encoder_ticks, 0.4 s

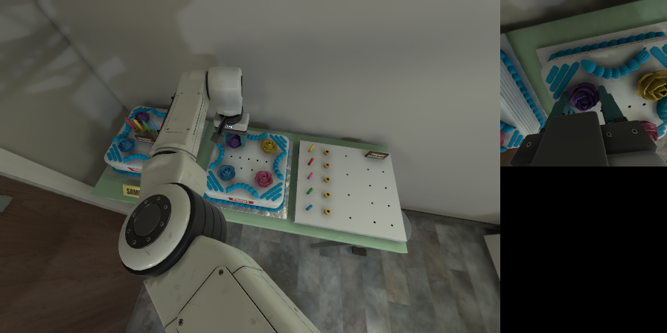R joints -65 69 84 55 -69 -82 9, 838 319 66, 0 0 -100, -1 -100 0, 55. Torso joints 506. Base. Head 10 64. Camera 503 206 580, 43 8 -90, 17 -99 0
1314,2828,3009,2675,1263,1114,2154,55,506,0,0,2048,2161,2776

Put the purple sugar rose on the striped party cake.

1315,2827,3008,2673,1262,1114,2156,63,506,0,0,2048,2161,2776
